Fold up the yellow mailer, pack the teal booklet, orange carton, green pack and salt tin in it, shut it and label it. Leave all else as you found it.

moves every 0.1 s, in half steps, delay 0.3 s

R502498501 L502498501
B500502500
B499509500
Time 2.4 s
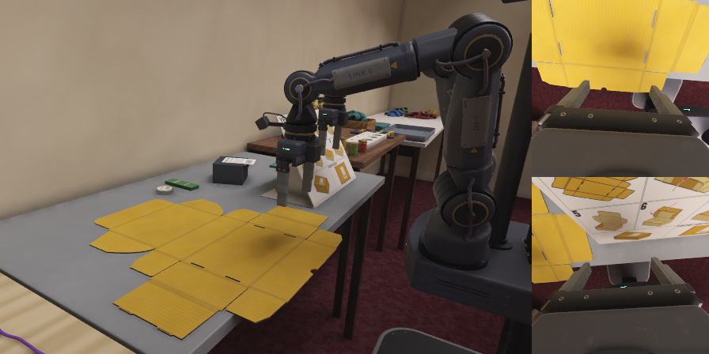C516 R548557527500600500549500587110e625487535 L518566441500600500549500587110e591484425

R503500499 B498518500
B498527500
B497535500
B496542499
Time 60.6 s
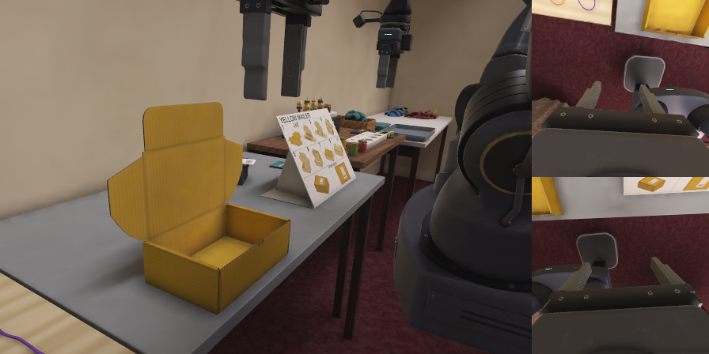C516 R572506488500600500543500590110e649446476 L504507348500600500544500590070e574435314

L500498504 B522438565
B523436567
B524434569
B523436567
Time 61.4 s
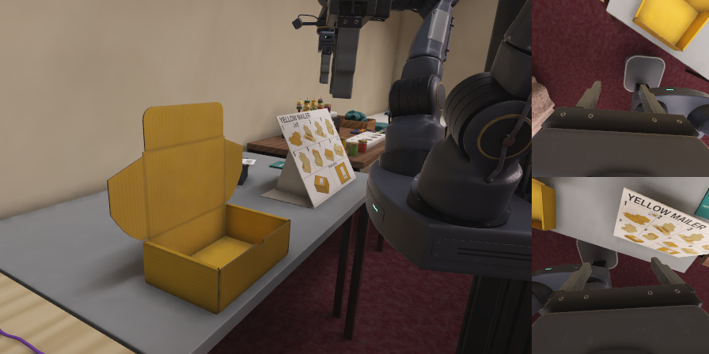C516 R536506524500600500507500600110e612446540 L525506369500600500508500600070e601435363

B514457544
B511467535
B508475527
B505484517
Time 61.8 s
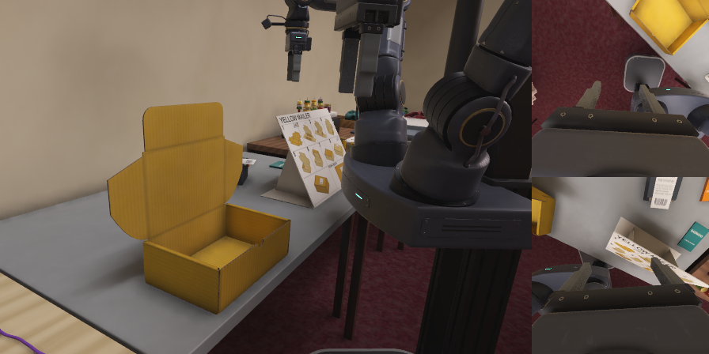C516 R515507535500600500490500600110e588446565 L531506380500600500491500600070e608435388

hold
hold
hold
hold
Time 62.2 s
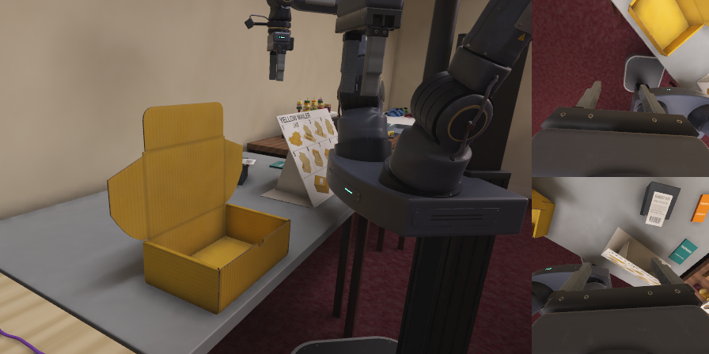C516 R504507539500600500482500598110e574446574 L533506386500600500482500598070e609435400

hold
hold
hold
R505522534500502500500
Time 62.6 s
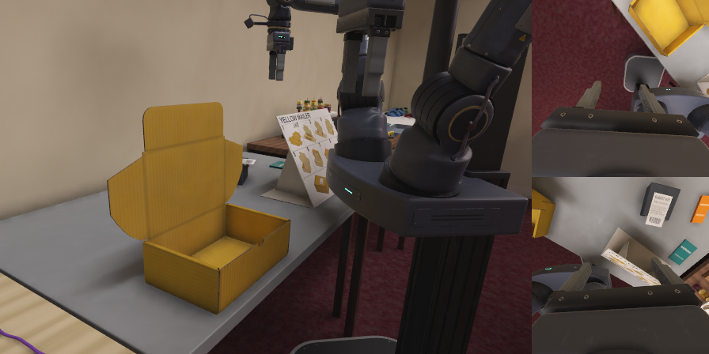C516 R505506539500600500482500598110e574446574 L533506386500600500482500598070e609435400

R507544568500506500500
R511556592500514500500e535526524
R513558596500518500500e534526521
R514560598500520500500e533522516
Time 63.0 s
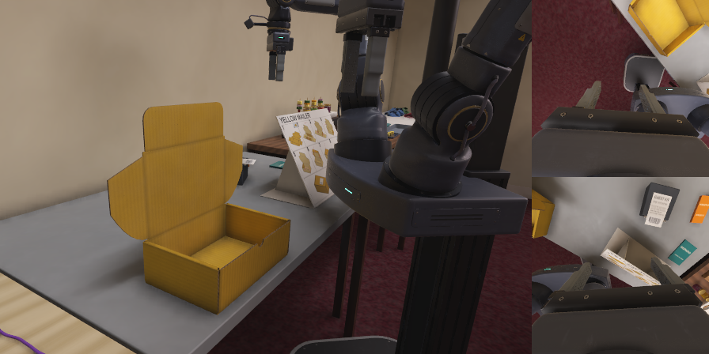C516 R505508541500600500482500598110e575447575 L533506386500600500482500598070e609435400

R516558599502520501500e530518512
R517554598502520501500e526516511
R519554599502520501500e521516511
R520552600502520501500e516520512
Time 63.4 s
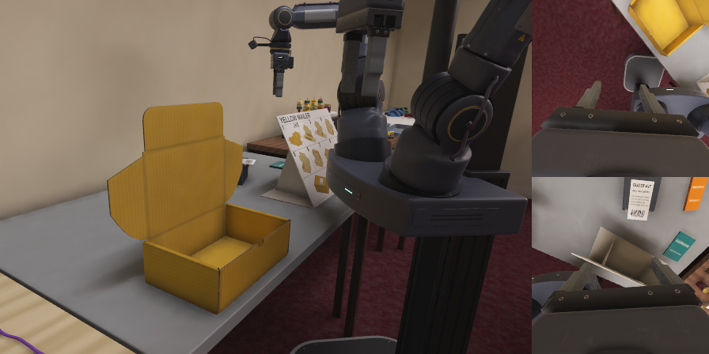C516 R507521562500600499494501600110e583452580 L533506386500600500482500598070e609435400

R524552602502520501500e514524516
R525552600502520501500e512526519
R526552599503520499500e507530523
R525556600501520498500
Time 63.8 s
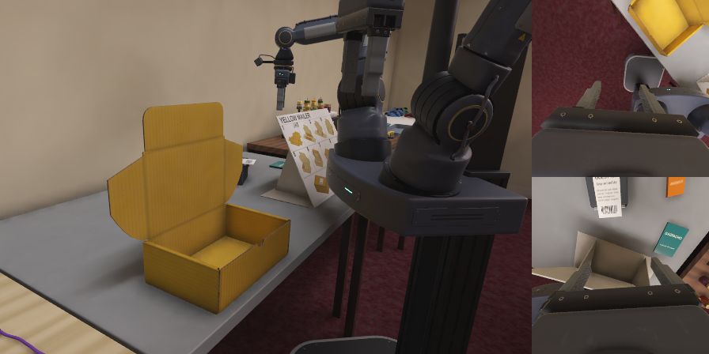C516 R511533583500600499509501600110e587456582 L533506386500600500482500598070e609435400

R524556598500520500500
R523560592502520501500
R525566589502520501500
R523574585502518501500
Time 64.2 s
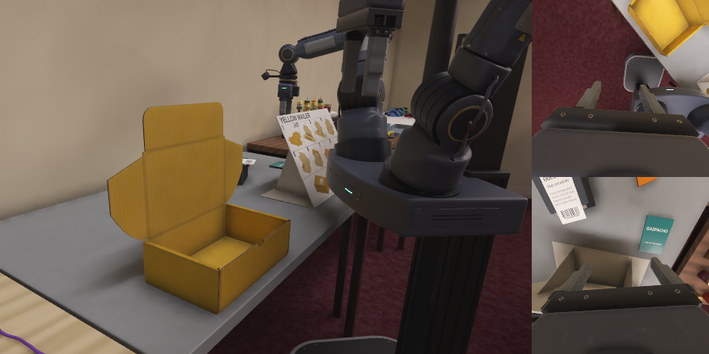C516 R517545605500600499524501597110e589463588 L533506386500600500482500598070e609435400

R519576575503516499500
R513574555503512499500
R508568536
R504540519
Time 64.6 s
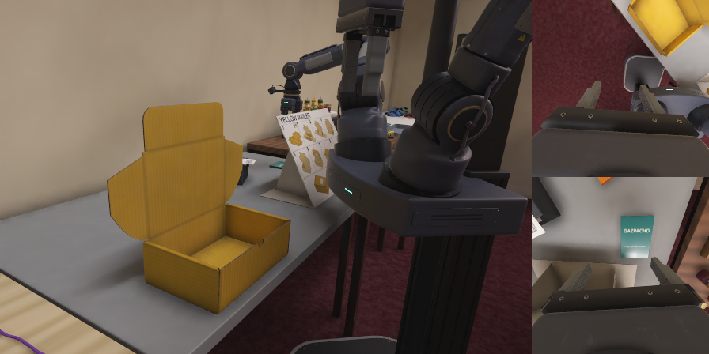C516 R522560624500600499537501593110e589474595 L533506386500600500482500598070e609435400

hold
hold
hold
R499498497
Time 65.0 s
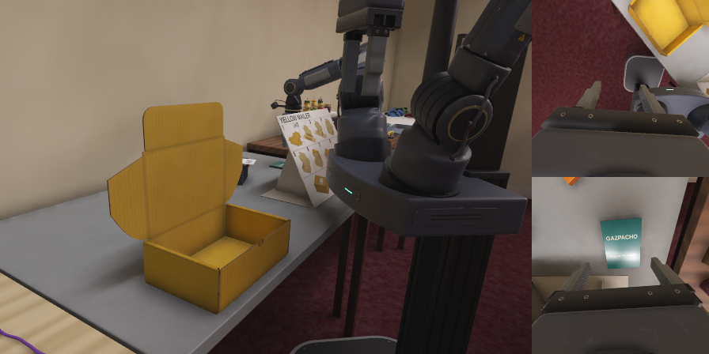C516 R524574633500600500542500591110e588484600 L533506386500600500482500598070e609435400

hold
hold
hold
hold
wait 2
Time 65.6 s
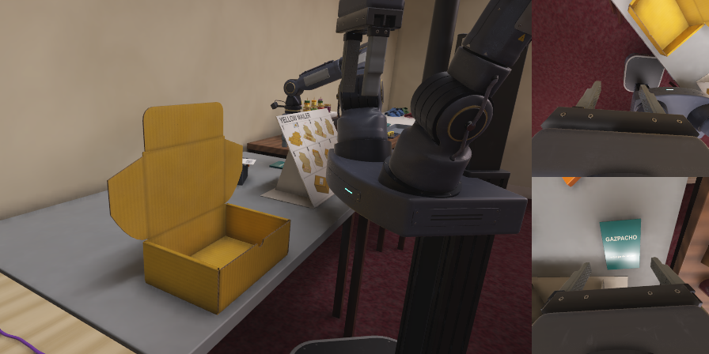C516 R524574633500600500542500591110e588484600 L533506386500600500482500598070e609435400

hold
Re497492498
Re481470493
Re465452488
R499496497e460448485
Re458452483
Re457458485
Re456462484
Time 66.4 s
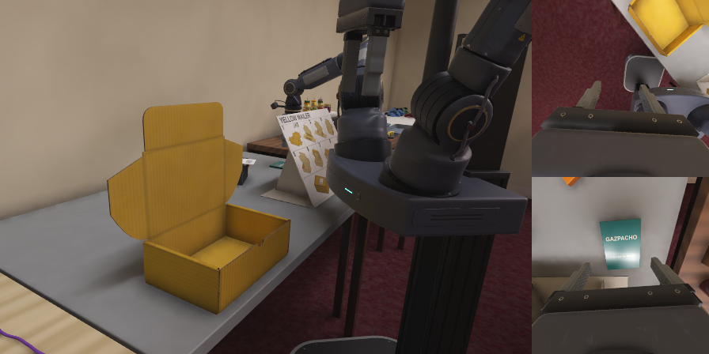C516 R524574633500600500542500591110e584478598 L533506386500600500482500598070e609435400

Re456466484
Re462474486
R500496500
hold
